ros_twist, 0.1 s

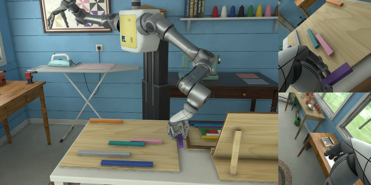R 495 -329 548, 0 0 -100, 100 0 0, 104, tips 9 -10 133, 25 112 135, 7 113 135, -11 113 131. L 274 714 65, -11 11 -99, -75 65 15, 19, tips 16 -32 134, 26 -67 135, 7 -67 136, -11 -44 66. Base. Camera 947 1423 604, -51 -80 -31, -84 54 -2

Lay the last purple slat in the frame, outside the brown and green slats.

right_twist: {linear: {x: 0.000, y: -0.003, z: -0.001}, angular: {x: 0.00, y: 0.00, z: 0.00}}
right_gripper: {position: 0.104}
right_thumb: {thumb_x: 0.000, thumb_y: 0.000, thumb_z: 0.000}
right_index: {index_x: 0.000, index_y: 0.000, index_z: 0.000}
right_middle: {middle_x: 0.000, middle_y: 0.000, middle_z: 0.000}
right_ring: {ring_x: 0.000, ring_y: 0.000, ring_z: 0.000}
left_twist: {linear: {x: -0.220, y: -0.067, z: -0.008}, angular: {x: 0.21, y: 0.24, z: 0.08}}
left_gripper: {position: 0.004}
left_thumb: {thumb_x: 0.000, thumb_y: 0.000, thumb_z: 0.000}
left_index: {index_x: 0.000, index_y: 0.000, index_z: 0.000}
left_middle: {middle_x: 0.000, middle_y: 0.000, middle_z: 0.000}
left_ring: {ring_x: 0.000, ring_y: 0.000, ring_z: 0.000}
cmd_vel: {linear: {x: 0.000, y: 0.000}, angular: {z: 0.00}}
